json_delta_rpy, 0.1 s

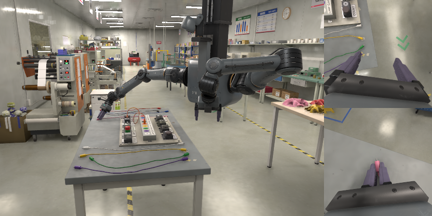R 295 -878 838, 61 -5 -79, -8 -100 0, 13. L 307 182 1068, -41 -29 -87, -57 82 0, 94. Base. Camera 1284 850 1408, -68 -69 -24, -71 70 1

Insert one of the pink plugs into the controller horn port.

{"right": {"position": {"x": -0.8, "y": 0.3, "z": 1.9}, "grip": 0.00}}
